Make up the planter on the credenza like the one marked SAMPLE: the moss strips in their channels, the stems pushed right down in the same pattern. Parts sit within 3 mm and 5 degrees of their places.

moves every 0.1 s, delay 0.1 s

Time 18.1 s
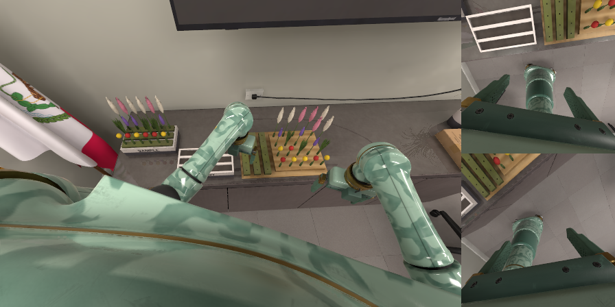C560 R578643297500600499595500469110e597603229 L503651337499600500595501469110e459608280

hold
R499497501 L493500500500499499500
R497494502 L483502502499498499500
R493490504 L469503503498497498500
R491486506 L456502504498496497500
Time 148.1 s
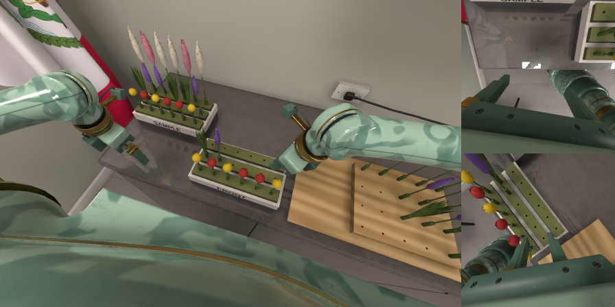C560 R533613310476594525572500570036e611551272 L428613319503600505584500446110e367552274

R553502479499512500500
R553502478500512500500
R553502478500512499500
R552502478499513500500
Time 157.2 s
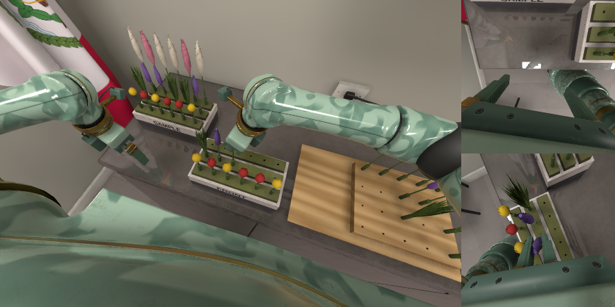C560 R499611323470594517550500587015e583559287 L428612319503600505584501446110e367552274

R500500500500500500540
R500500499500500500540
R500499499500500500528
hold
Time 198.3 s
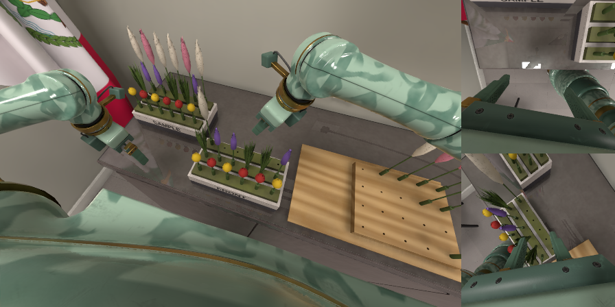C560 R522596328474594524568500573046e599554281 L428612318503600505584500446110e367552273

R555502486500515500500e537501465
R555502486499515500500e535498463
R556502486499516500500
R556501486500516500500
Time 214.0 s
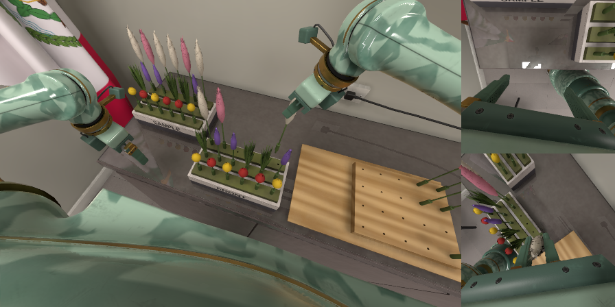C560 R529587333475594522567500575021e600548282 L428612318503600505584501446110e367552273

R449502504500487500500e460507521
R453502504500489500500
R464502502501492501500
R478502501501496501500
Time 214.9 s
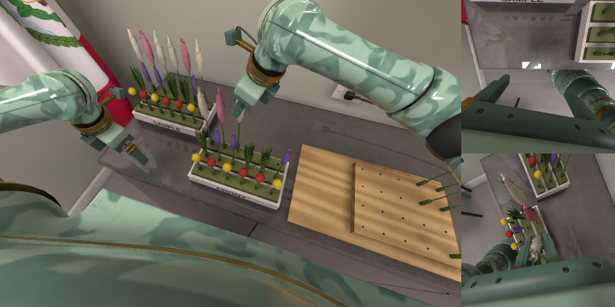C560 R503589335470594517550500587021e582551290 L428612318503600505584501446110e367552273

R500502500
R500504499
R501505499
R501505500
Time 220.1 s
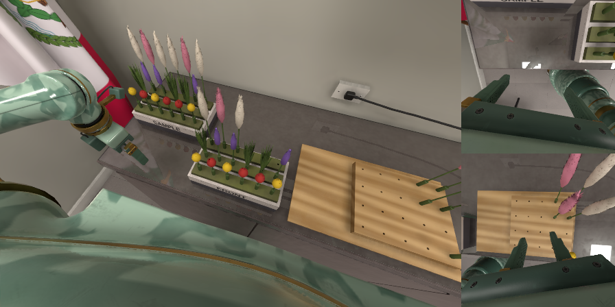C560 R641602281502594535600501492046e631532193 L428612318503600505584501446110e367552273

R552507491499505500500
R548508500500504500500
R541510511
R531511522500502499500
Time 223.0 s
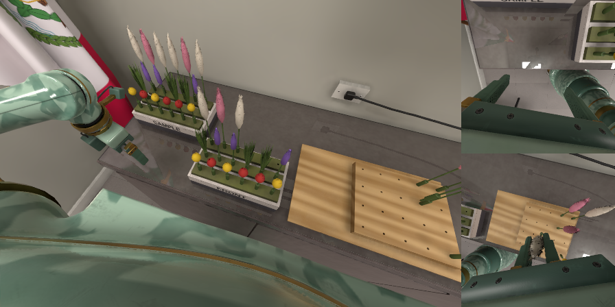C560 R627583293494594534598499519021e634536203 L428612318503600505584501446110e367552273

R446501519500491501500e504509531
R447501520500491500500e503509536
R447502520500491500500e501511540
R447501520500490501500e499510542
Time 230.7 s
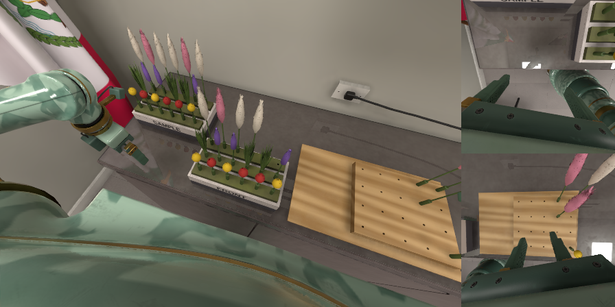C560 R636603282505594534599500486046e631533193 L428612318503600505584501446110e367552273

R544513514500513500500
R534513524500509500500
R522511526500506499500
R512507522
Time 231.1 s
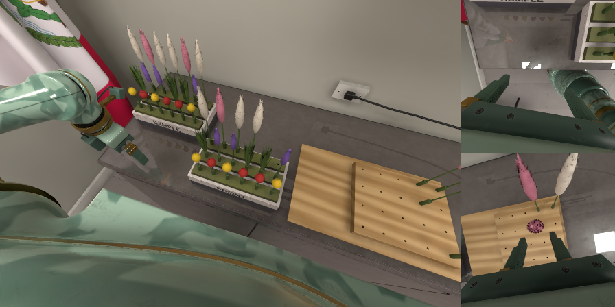C560 R654608289510594533595501469046e633538201 L428612318503600505584501446110e367552273

R504503514500501499500
R500501506
hold
hold
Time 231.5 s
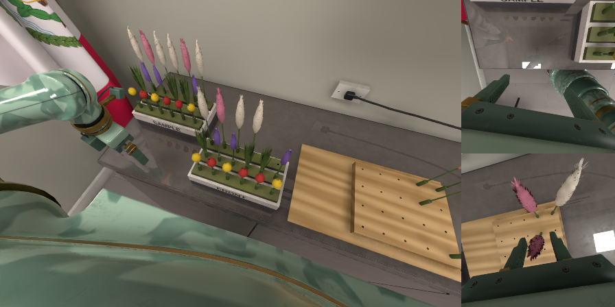C560 R656610294511594532594500467046e634542208 L428612318503600505584501446110e367552273

R500499500500500500470
hold
hold
hold
R499498500
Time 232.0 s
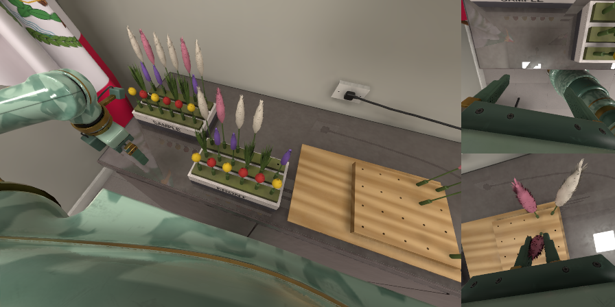C560 R656610294511594532594500467021e634542208 L428612318503600505584501446110e367552273

R499490500
R500481500
R499471500
R494465501500498500500
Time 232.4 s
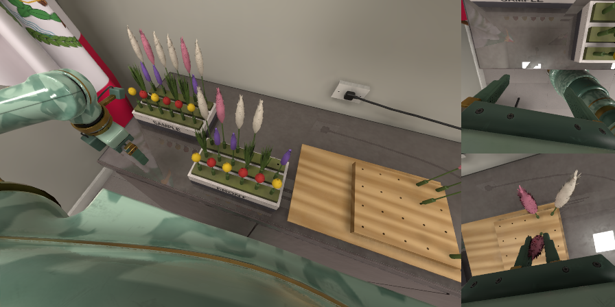C560 R656604294512594532594500467021e634540206 L428612318503600505584501446110e367552273

R482465504500493500500
R470470507500489500500
R459476510500486500500
R450482513500483500500
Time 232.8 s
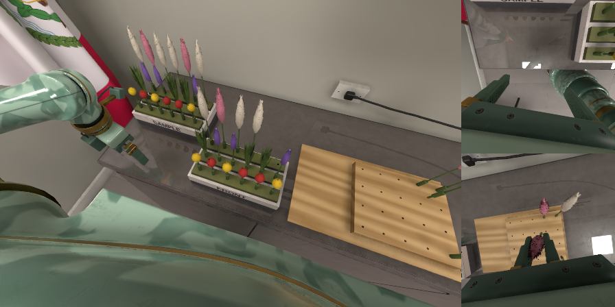C560 R649591296509594534597500476021e634538206 L428612318503600505584501446110e367552273

R447490514499482501500
R447494515500482501500
R446497515500482500500e502503520
R446499514500483500500
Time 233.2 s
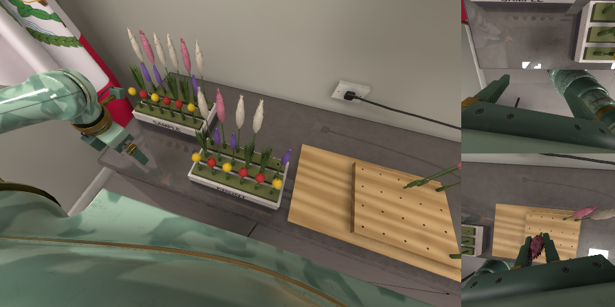C560 R626586302499594534600500502021e635540211 L428612318503600505584501446110e367552273

R446500514500483501500
R446501513500484501500
R446501514500484500500
R447502514500484500500
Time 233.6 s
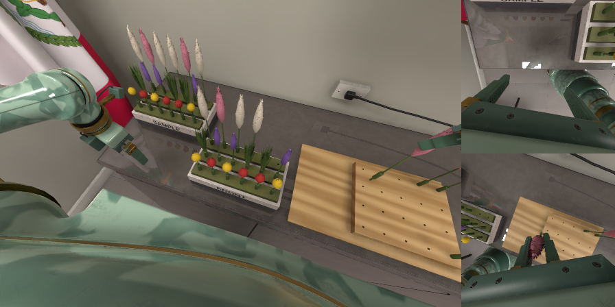C560 R602585308491594533596500528021e635542223 L428611318503600505584501446110e367552273

R446501513500484500500
R446501513500484500500
R447501513500484501500
R446500513500484501500
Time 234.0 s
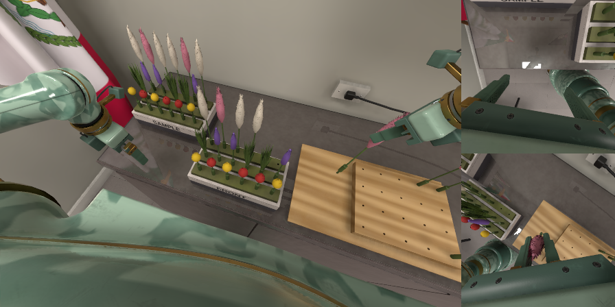C560 R578586314483594530587500550021e631545241 L428611318503600505584501446110e367552273

R447500513500484500500
R447501513500483500500
R447502513501482500500
R447503512501483500500
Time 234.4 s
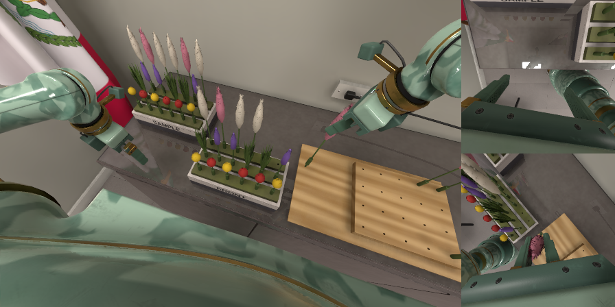C560 R555586320476594524571500570021e621548260 L428611318503600505584501446110e367552273

R449503512500485501500
R454502512500487501500e467508529
R465502509501492500500
R478501505501496500500
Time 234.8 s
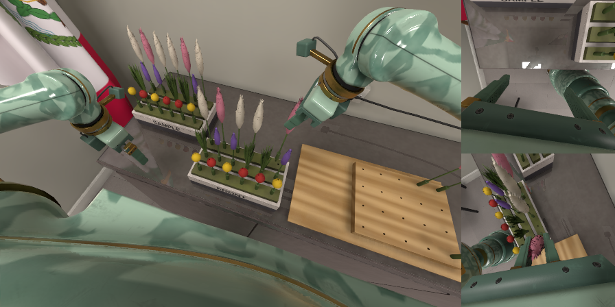C560 R532588325471594517552500585021e607551276 L428612318503600505584501446110e367552273

R490500502
hold
hold
hold
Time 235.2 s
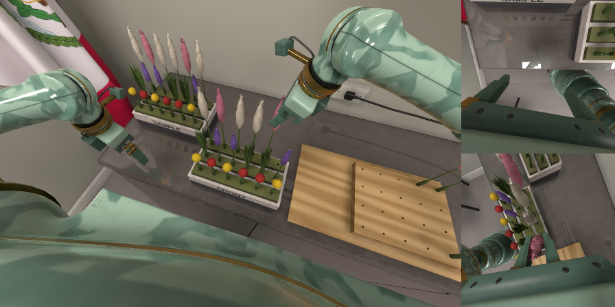C560 R526589327470594517549500587021e602551279 L428612318503600505584501446110e367552273

hold
R500502500
R499504500
R499505499
R500505499
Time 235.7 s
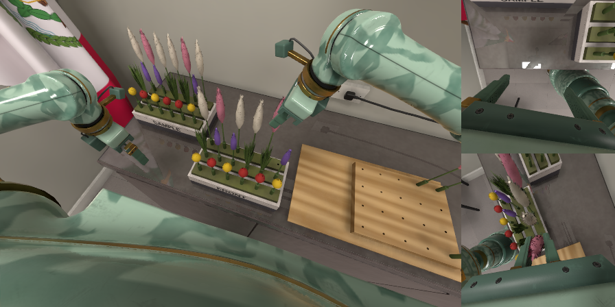C560 R526590327470594517549500587021e602553279 L428612318503600505584501446110e367552273

R501505500
R500505500
R500505500
R500505499
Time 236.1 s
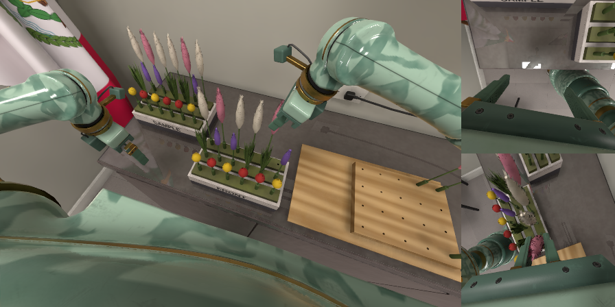C560 R526592327470594517549500587021e602554279 L428612318503600505584501446110e367552273

R501504499
R501504500
R501505500
R501505500
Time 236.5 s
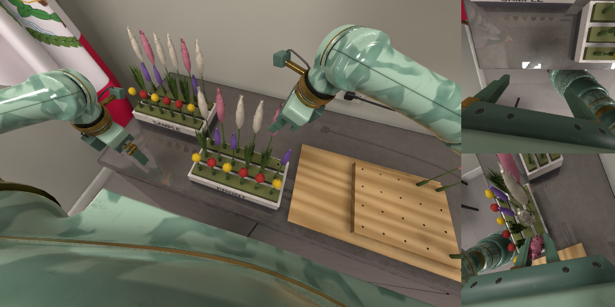C560 R526594327470594517549500587021e602555278 L428612318503600505584501446110e367552273

R500505499
R500505499
R500500500
hold
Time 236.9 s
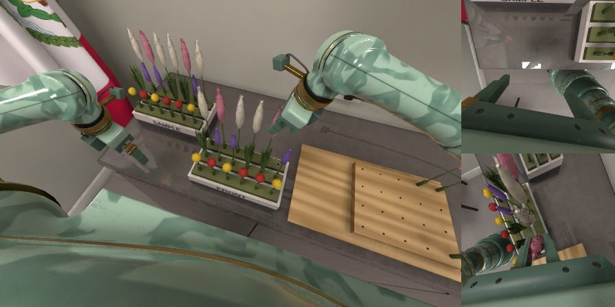C560 R526596327470594517549500587021e602556278 L428612319503600505584501446110e367552274

R500500500
hold
hold
hold
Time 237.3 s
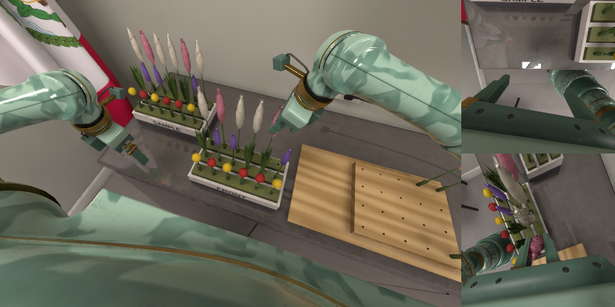C560 R526596327470594517549500587021e602556278 L428612318503600505584501446110e367552273

R500500500500500500525
hold
hold
hold
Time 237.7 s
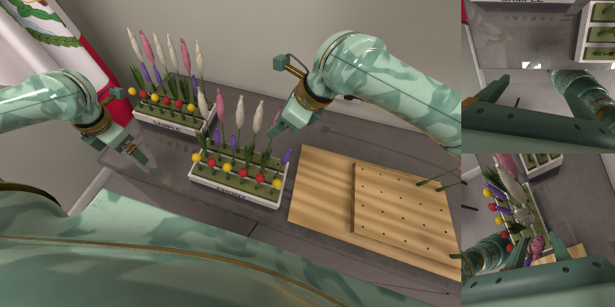C560 R526596327470594517549500587046e602556278 L428612318503600505584501446110e367552273

R501499499
R507499495
R517500491500501500500
R531501486500504500500
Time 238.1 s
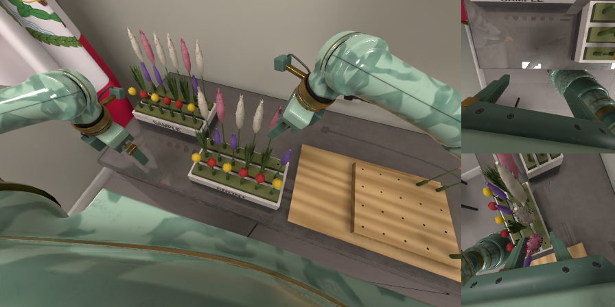C560 R529596325470594517549500587046e606556275 L428612318503600505584500446110e368552273

R543501483500506500500
R549502482499509500500
R551503483499512500500
R552503485500514500500
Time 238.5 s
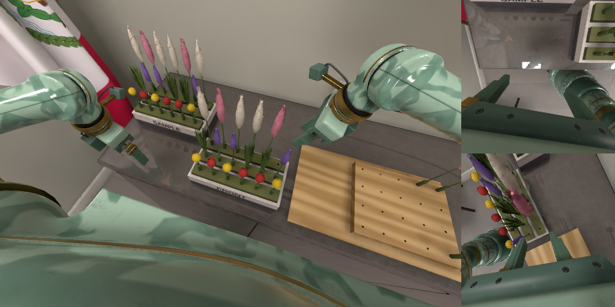C560 R545597319472594520557500582046e616556264 L428612318503600505584500446110e367552273

R553503485500515500500
R553504484499514500500
R553504484500514500500
R552504484500514500500
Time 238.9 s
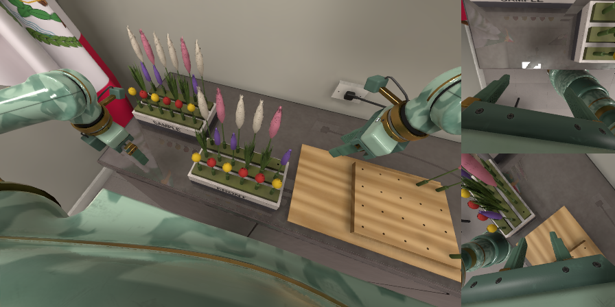C560 R568598313476594525573500568046e628553244 L428612318503600505584500446110e367552273

R552504484500514500500
R552504484500514500500
R553504484499515500500
R552503485499516500500
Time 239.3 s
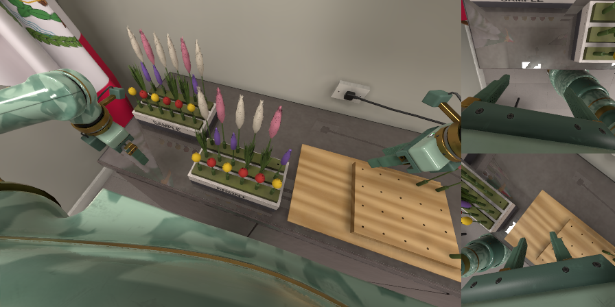C560 R592600306482594530586500550046e634548224 L428612318503600505584500446110e367552273

R553502485500516500500
R553502485500516499500
R554502485500517499500
R553502486500518500500
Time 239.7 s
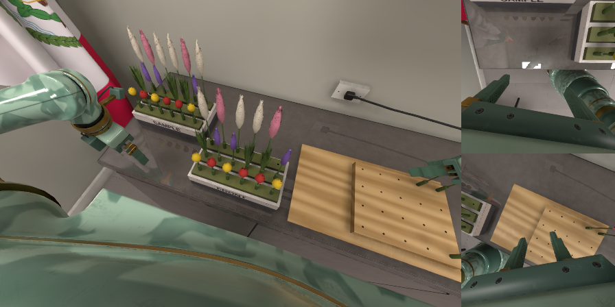C560 R615601299490594533596500528046e634543210 L428612318503600505584501446110e367552273

R554502487500518500500
R553502489500516500500
R554503490500515500500
R554503493500513500500
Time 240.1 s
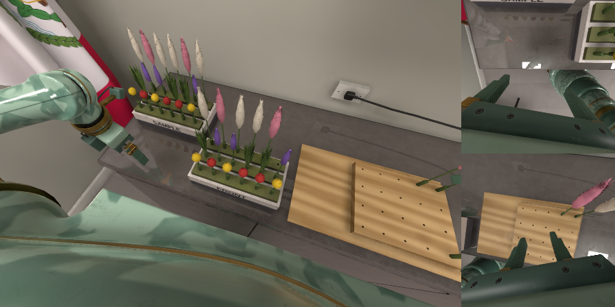C560 R639602294499594534600501502046e634539204 L428612318503600505584501446110e367552273

R555504497500511499500
R552507504500507499500
R548509511500504499500
R539510521
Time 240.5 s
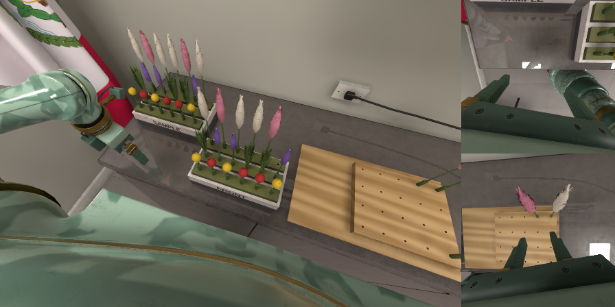C560 R663605293504594534599501486046e634541208 L428612319503600505584501446110e367552273

R527511529500501499500
R513509528
R504505522
R501502512
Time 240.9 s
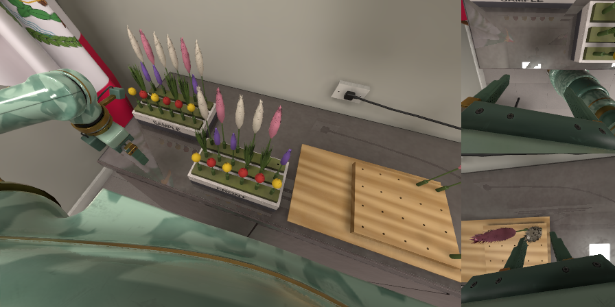C560 R676609302505594534599501483046e633549224 L428612318503600505584501446110e367552273

R500500505
hold
R499500500
hold
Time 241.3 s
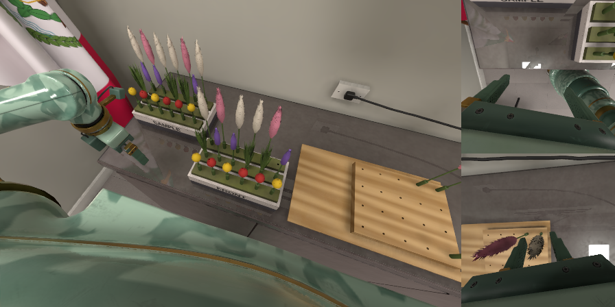C560 R676610306506594534599500484046e633550228 L428612318503600505584501446110e367552273

R500500500500500500470
R500499500
hold
hold
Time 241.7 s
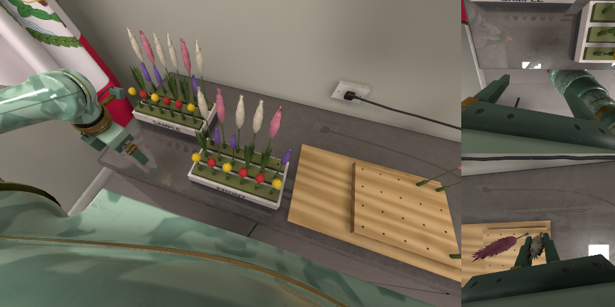C560 R676610306506594534599500484021e633550228 L428612318503600505584501446110e367552273

hold
R500492500
R500482499
R498470499500499500500
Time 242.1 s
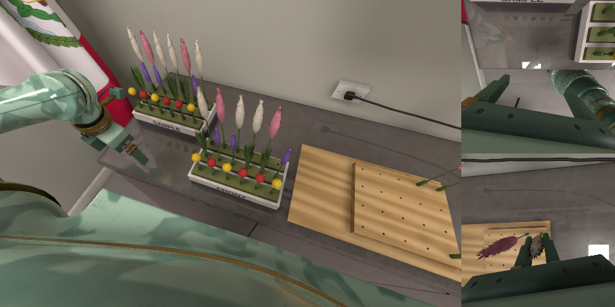C560 R676608306506594534599500484021e633550227 L428612318503600505584501446110e367552273

R495461499e503484495
R485460498500495500500
R474463497500491500500
R462471497500488501500
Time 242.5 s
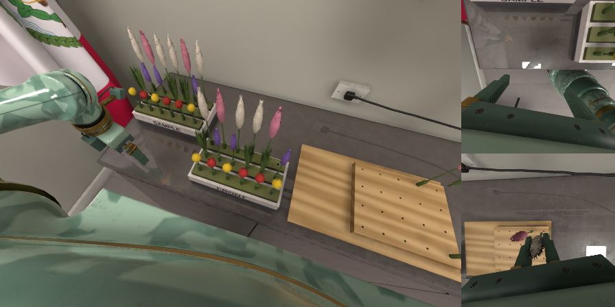C560 R672592305505594534599499489021e634544224 L428612319503600505584501446110e367552273

R453477498500486501500
R449484500500485501500
R446490503500485501500
R445495506499485501500
